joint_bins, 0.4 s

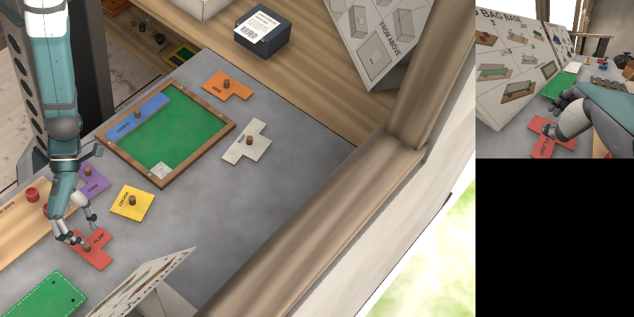R joints 39 80 87 -36 53, 574 -368 70, 59 14 -80, 20 -98 -3, 26, tips 16 26 124, 24 67 126, 7 67 125. Torso joints 878. Base. Camera 1255 -688 1311, -39 45 -80, 69 72 7

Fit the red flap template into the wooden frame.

129 134 119 131 129 70 128 128 128 128 128 128 128 128 128 128 128 128 128
